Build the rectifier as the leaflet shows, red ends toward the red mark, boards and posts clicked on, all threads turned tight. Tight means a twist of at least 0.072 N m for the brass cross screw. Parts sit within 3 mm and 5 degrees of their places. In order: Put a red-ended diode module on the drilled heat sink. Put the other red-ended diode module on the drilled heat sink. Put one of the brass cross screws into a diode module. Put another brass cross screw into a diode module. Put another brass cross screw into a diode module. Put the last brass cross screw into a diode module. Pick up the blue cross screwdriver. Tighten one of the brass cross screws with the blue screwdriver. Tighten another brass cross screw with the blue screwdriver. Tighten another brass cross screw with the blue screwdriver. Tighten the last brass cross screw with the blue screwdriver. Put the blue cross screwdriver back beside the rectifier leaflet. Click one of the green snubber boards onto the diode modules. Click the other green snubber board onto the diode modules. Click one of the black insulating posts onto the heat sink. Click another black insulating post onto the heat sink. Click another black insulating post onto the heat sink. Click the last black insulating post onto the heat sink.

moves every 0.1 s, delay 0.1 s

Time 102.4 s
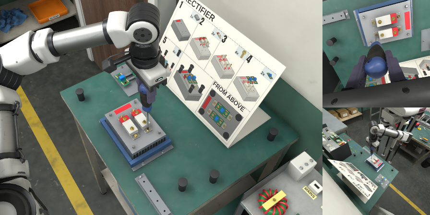C553 R495669386499600501445499583033e411643381

R500497499500453500500e494479490
R501499500500440500500
R501499500501438500500e497489494
R501499501501438500500e499498499
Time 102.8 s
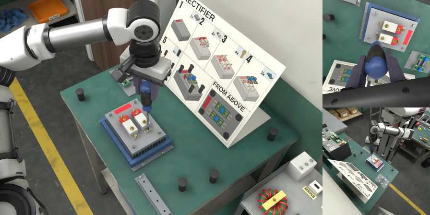C553 R496668386499600500406499535033e410636378

R501500500501438500500e501503502
R501500501501438500500e501501501
R501500500501438500500e500500500
R500500501501437499500e500499499
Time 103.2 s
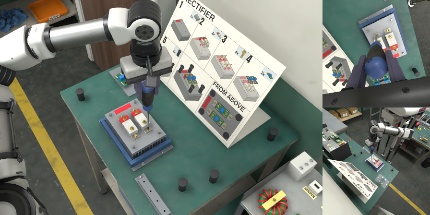C553 R496668386499600501418500442033e410636378

R500500501501437499500e499499499
R500499501500437500500e500500500
R500499501500438500500e501499500
R500500501500438500500e500500500
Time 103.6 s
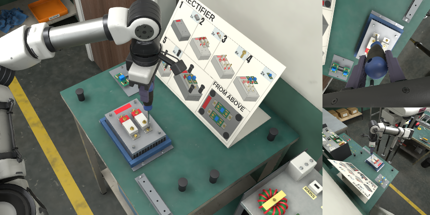C553 R496668386500600500481500402033e410635377

R499500501501437500500e500502501
R499500501501437500500e500502501
R499500501501438500500e500502501
R499500501501438500500e499501500
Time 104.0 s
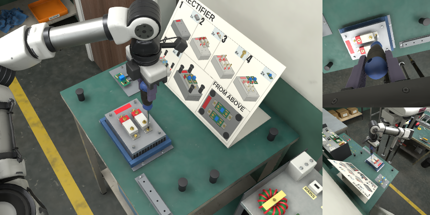C553 R496668387500600501563501422033e410636378

R499499500501437500500e499500500
R499499500501437500500e499498499
R499500499500437500500e499499499
R499500499500438500500e499500499
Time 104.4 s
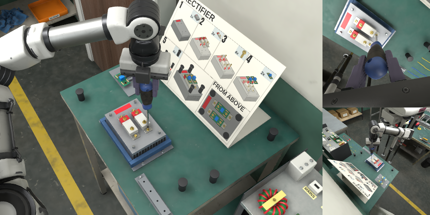C553 R495668387500600501600500498033e410636378

R499500500500442500500e499498499
R500503500501462500500
R500506499500484500500
R500505499500497500500
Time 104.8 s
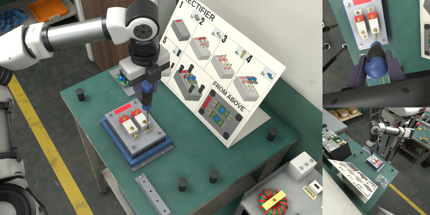C553 R495669386500600501581500559033e409635377

hold
hold
R500501501500524500500
R501502501499548500500
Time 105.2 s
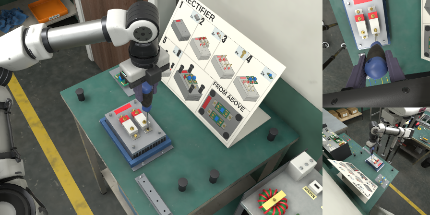C553 R495670386500600501581500559033e409635377

R501502501499562500500e505514507
R501502501499563500500e502507503
R501502500500563500500e499501500
R502502500500563500500e500499500
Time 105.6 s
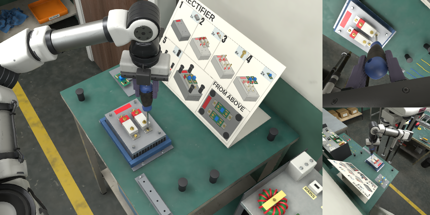C553 R495670387499600500595501469033e410640379

R502502500499563500500e501501501
R502502500499563499500e499500500
R501502500499563499500e500505502
R501502499499563499500e499502500
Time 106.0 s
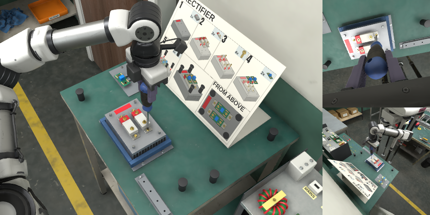C553 R496670387499600500548501412033e411639379

R502502499499563499500e500504501
R501502499499563499500e499501500
R501502499499563499500e499501500
R501502498499563499500e498501500
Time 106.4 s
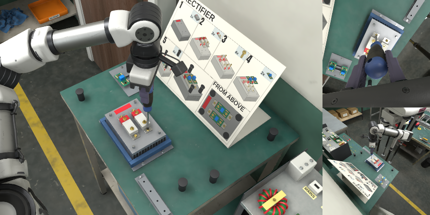C553 R496670386499600501464500407033e411640380

R501502498499563499500e498499499
R500502499498563500500e499503501
R500502499498563500500e498501500
R500502499498564500500e498503501
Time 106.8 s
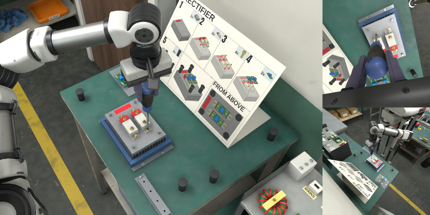C553 R496670386499600501406500467033e411639379

R499502499498564500500e498501500
R499502499498563500500e497500499
R499502500498563500500e498502500
R499501500498559500500
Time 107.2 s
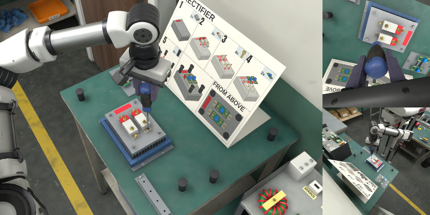C553 R495670386500600501420499560033e410639379

R500498500498539500500
R500495500499513500500
R500495499500479500500
R500497499500454500500
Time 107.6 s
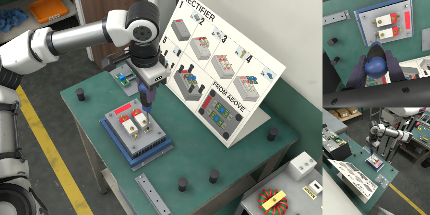C553 R495669386500600500442500582033e411642380

R501499499500440500500
R502500500501438500500e498488494
R501500500501438500500e500497499
R501500500501438500500e501501501
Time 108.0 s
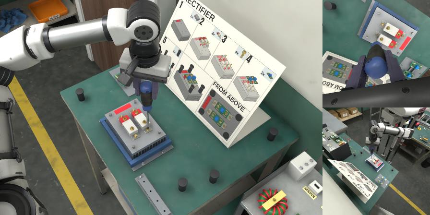C553 R496668386499600501401499514033e410635377

R501499501500437500500e500500500
R501500501500437500500e501499500
R501500501501438500500e500499500
R501500501501438500500e500498499
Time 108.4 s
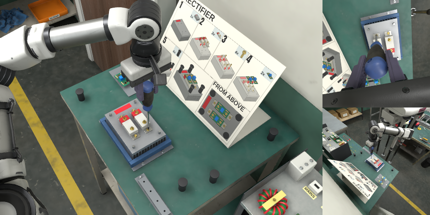C553 R496668386500600500425500433033e410635378

R500500501501438500500e500503501
R500500501501437500500e500503501
R500499501501437500500e500502501
R499499501501437500500e499500500
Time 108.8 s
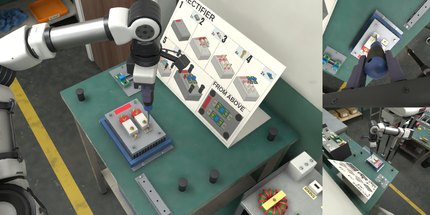C553 R496668386499600500502500400033e410636378

R499499501501438500500e498500500
R499500501501438500500e498501500
R499500501501437500500e499501500
R499500501501437500500e498500499
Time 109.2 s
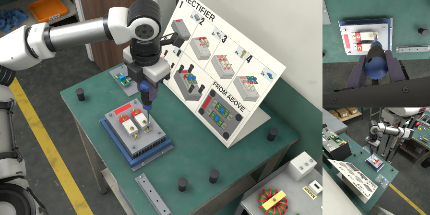C553 R496668387499600501584501446033e410636378

R499500500501437500500e498499499
R499500500500438500500e498499499
R499500499500438500500e498499499
R499500499501441500500e498498498
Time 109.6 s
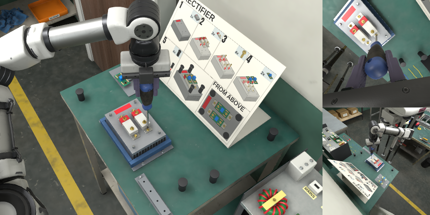C553 R495668387500600500598500519033e410636377

R499503499501461500500
R500506500
R500505500
R500502500500500500500
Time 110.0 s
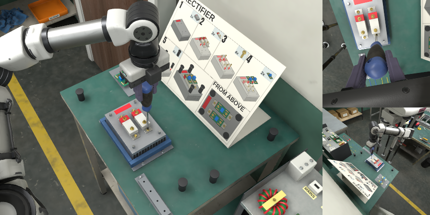C553 R495670387500600500580500560033e409635377

hold
hold
R500502501500524500500
R501502501499549500500
R502502501499562500500e504513507
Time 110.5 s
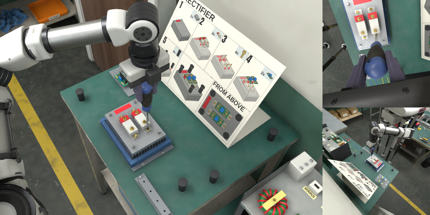C553 R495670386500600501585500552033e409636377

R502502501499563500500e502505503
R501502500500563500500e500501501
R501502500500564499500e499500500
R502502500499564500500e500502501
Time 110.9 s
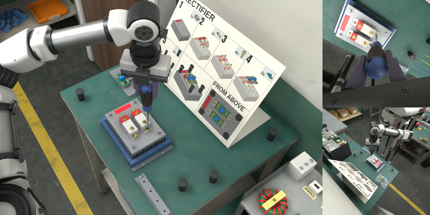C553 R495670387499600501592501460033e410639379

R502502500499562500500e501503501
R502502500499551499500e500501500
R501502500499540499500
R501502499500534499500
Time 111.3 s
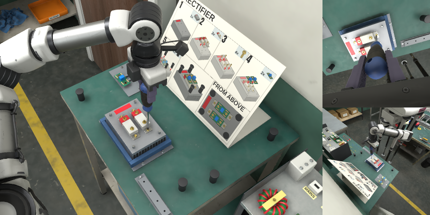C553 R496670387499600500544501410033e411639379

R501502499500533499500e498499499
R501502499499532499500
R501502499499532499500
R502502499499532499500e500502501
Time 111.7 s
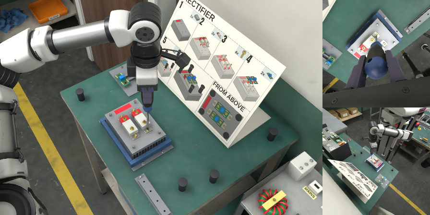C553 R496670386499600501500501400033e411639379

R502502499499531499500e497494497
R501502499499525499500
R500500500500493500500e502504502
hold
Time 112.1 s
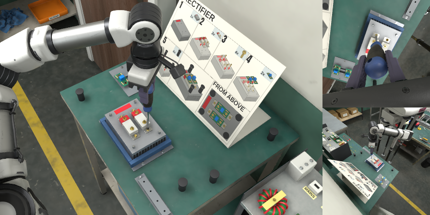C553 R496670386499600501461500408033e411639379

hold
R500500500500500500500
hold
R500498500500499500500
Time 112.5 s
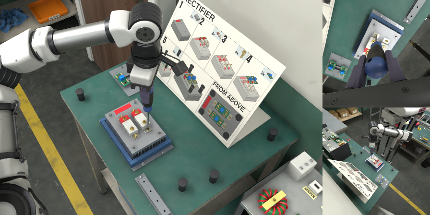C553 R496670386499600501476500403033e411640380

R500492499500497500500
R499488499500491500500
R498489499500481500500
R496493499500470500500e495491495
